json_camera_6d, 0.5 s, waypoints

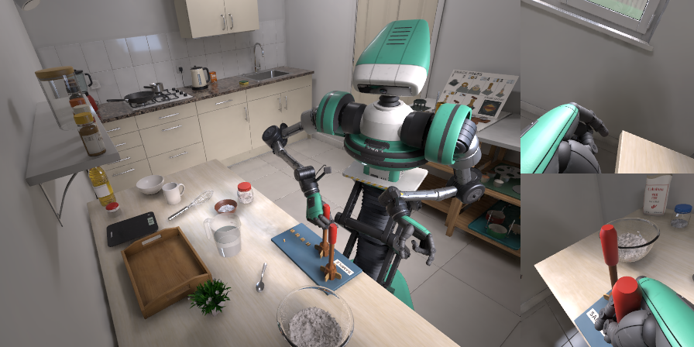R 268 191 1052, 69 70 17, -41 58 -70, 0, tips 14 54 119, 23 47 122, 5 39 117, -10 43 55, -22 42 51. L 485 264 906, -32 88 -34, -89 -15 43, 38, tips 15 -10 124, 15 -83 125, 6 -43 74, -10 -40 66, -21 -39 60. Base. Camera 855, -8 -87 -49
{"right": {"position": [0.268, 0.191, 1.052], "rotation": [0.596, -0.412, -0.689, -0.414, 0.578, -0.703], "gripper": 0.000, "thumb": [0.014, 0.054, 0.119], "index": [0.023, 0.047, 0.122], "middle": [0.005, 0.039, 0.117], "ring": [-0.010, 0.043, 0.055], "little": [-0.022, 0.042, 0.051]}, "left": {"position": [0.485, 0.264, 0.906], "rotation": [-0.329, -0.443, -0.834, -0.889, -0.152, 0.432], "gripper": 0.038, "thumb": [0.015, -0.010, 0.124], "index": [0.015, -0.083, 0.125], "middle": [0.006, -0.043, 0.074], "ring": [-0.010, -0.040, 0.066], "little": [-0.021, -0.039, 0.060]}, "base": [0.000, 0.000, 0.000]}

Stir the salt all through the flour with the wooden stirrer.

{"right": {"position": [0.268, 0.192, 1.053], "rotation": [0.594, -0.412, -0.691, -0.414, 0.580, -0.702], "gripper": 0.038, "thumb": [0.014, 0.019, 0.124], "index": [0.026, 0.071, 0.126], "middle": [0.004, 0.066, 0.124], "ring": [-0.009, 0.039, 0.063], "little": [-0.021, 0.039, 0.058]}, "left": {"position": [0.485, 0.264, 0.906], "rotation": [-0.329, -0.443, -0.834, -0.889, -0.152, 0.432], "gripper": 0.038, "thumb": [0.015, -0.010, 0.124], "index": [0.015, -0.083, 0.125], "middle": [0.006, -0.043, 0.074], "ring": [-0.010, -0.040, 0.066], "little": [-0.021, -0.039, 0.059]}, "base": [0.000, 0.000, 0.000]}
